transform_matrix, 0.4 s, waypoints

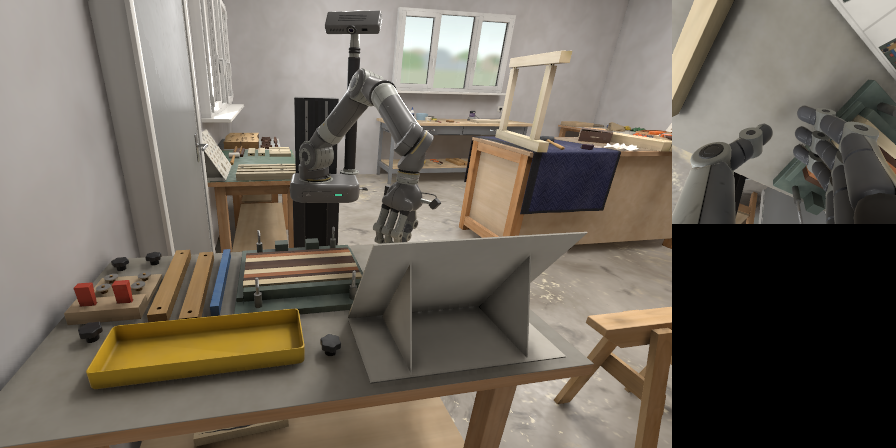R 660 230 938, 5 -7 -100, 67 -74 8, 30, tips 0 -28 176, 30 26 178, 0 25 178, -30 25 178. Base. Camera 1546 -4 1353, -93 6 -37, 5 100 3
matrix: 0.740 0.671 0.052 0.660 0.673 -0.737 -0.068 0.230 -0.008 0.085 -0.996 0.938; gripper: 0.030; thumb: 0.000 -0.028 0.176; index: 0.030 0.026 0.178; middle: 0.000 0.025 0.178; ring: -0.030 0.025 0.178
base: 0.000 0.000 0.000

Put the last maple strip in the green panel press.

matrix: 0.961 0.275 0.012 0.675 0.275 -0.960 -0.055 0.367 -0.003 0.056 -0.998 0.933; thumb: 0.000 -0.028 0.175; index: 0.030 0.025 0.178
